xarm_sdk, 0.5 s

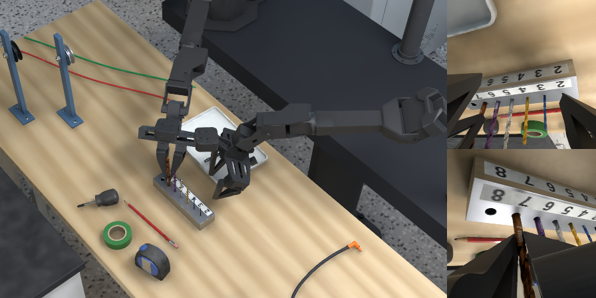R 596 -51 58, 49 39 -78, -62 79 1, 6. L 537 36 66, 42 -25 -87, 56 83 3, 66. Camera 1212 763 1383, -44 -46 -77, -75 66 3
right.set_servo_cartesian([595.7, -50.6, 58.3, 179.2, 38.6, -142.4])
right.set_gripper_position(78)
left.set_servo_cartesian([537.1, 35.5, 66.4, 178.0, 29.2, 144.8])
left.set_gripper_position(847)

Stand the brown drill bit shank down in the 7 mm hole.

right.set_servo_cartesian([596.3, -49.8, 48.2, 179.5, 37.0, -141.9])
right.set_gripper_position(15)
left.set_servo_cartesian([537.1, 35.5, 66.4, 177.9, 29.2, 144.8])
